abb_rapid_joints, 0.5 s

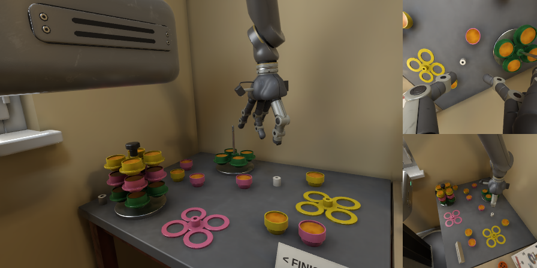R joints 9 47 11 102 -25 36 -51, 608 -4 154, 1 -1 -100, 58 81 0, 57, tips 0 -41 176, 30 125 157, 0 39 178, -30 123 159. Torso joints 924. Camera -59 -277 324, 76 61 -22, 61 -79 -8
MoveAbsJ [8.5,47.0,10.5,102.5,-25.0,36.3,-51.5], vmax, fine, tool0;
g_MoveTo 56.6;
Set_thumb [0.0,-40.8,175.7];
Set_index [30.3,124.8,156.7];
Set_middle [0.0,39.1,178.3];
Set_ring [-30.3,122.7,158.8];
Set_torso [923.5];

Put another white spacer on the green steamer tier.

MoveAbsJ [2.0,56.9,0.7,101.5,-17.4,23.1,-27.8], vmax, fine, tool0;
g_MoveTo 57.5;
Set_thumb [0.0,-41.1,175.8];
Set_index [30.3,124.9,156.6];
Set_middle [0.0,39.3,178.4];
Set_ring [-30.3,125.1,156.4];
